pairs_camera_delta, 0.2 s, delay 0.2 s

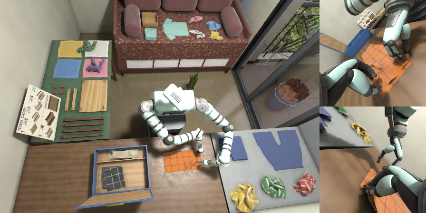R 350 408 1579, -6 60 80, 21 79 -58, 0, tips 11 33 105, 15 43 105, 4 41 105. L 376 487 1507, -14 45 88, 99 1 16, 22, tips 12 -22 104, 18 -56 105, 4 -57 105. Base. Camera 1580, 9 -45 -89

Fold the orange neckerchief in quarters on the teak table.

R: position x=+0 y=+0 z=+0 thumb thumb_x=+3 thumb_y=+19 thumb_z=-8 index index_x=+1 index_y=-12 index_z=-5 middle middle_x=+0 middle_y=-5 middle_z=-3 | L: position x=-25 y=+7 z=+18 rotation rx=-0.4 ry=+2.7 rz=+1.4 grip=+1 thumb thumb_x=+0 thumb_y=+0 thumb_z=-1 index index_x=+0 index_y=+0 index_z=+0 middle middle_x=+0 middle_y=+0 middle_z=+0
